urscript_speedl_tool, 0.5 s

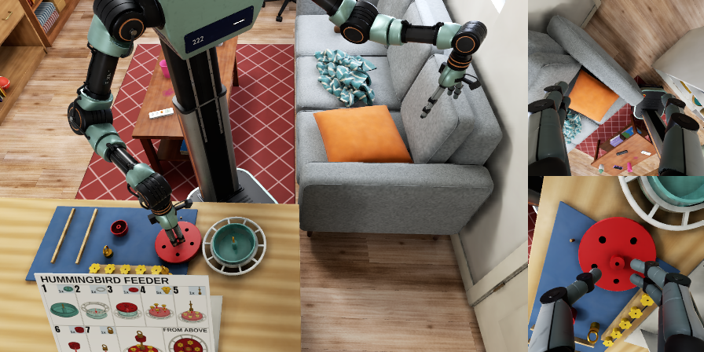R -307 1033 553, 0 100 0, 49 0 -87, 40, tips 0 -29 145, 12 28 147, -12 28 146. L 538 838 899, 0 100 0, -79 0 -61, 126, tips 0 75 145, 12 -74 147, -12 -74 147. Base. Camera 1111, -2 80 60, 100 3 0

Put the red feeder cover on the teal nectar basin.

speedl(in_tool([0.001, -0.001, 0.079, 0.01, -0.01, 0.00]), a=5) # right
rq_move(175) # right
set_thumb([0.000, 0.000, 0.000]) # right
set_index([0.000, 0.000, 0.000]) # right
set_middle([0.000, 0.000, 0.000]) # right
speedl(in_tool([0.000, 0.000, 0.000, 0.00, 0.00, 0.00]), a=5) # left
rq_move(0) # left
set_thumb([0.000, 0.000, 0.000]) # left
set_index([0.000, 0.000, 0.000]) # left
set_middle([0.000, 0.000, 0.000]) # left
set_base([0.000, 0.000, 0.000])
